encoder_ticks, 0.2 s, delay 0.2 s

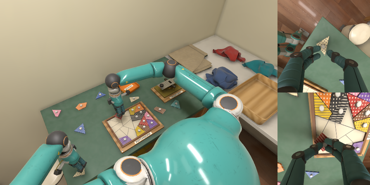R joints 116 27 -73 81 -87 92 77, 483 73 73, -5 0 -100, -100 -4 5, 4, tips 0 -11 144, 12 10 146, -12 10 146. L joints 104 117 -87 134 -80 72 74, 335 378 60, -4 -3 -100, 82 57 -5, 16, tips 0 17 145, 12 -16 146, -12 -16 146. Torso joints 375. Base. Camera -82 312 882, 57 -38 -73, -56 -83 -1
3369,2350,1216,2972,1057,3097,2926,4,0,-11,144,12,10,146,-12,10,146,3229,3378,1058,3577,1135,2872,2887,16,0,17,145,12,-16,146,-12,-16,146,375,0,0,2048

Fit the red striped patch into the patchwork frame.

3382,2278,1208,3049,1047,3106,2608,0,0,-7,143,12,8,145,-12,6,144,3229,3378,1058,3577,1135,2872,2887,15,0,17,146,12,-16,146,-12,-16,146,375,0,0,2048
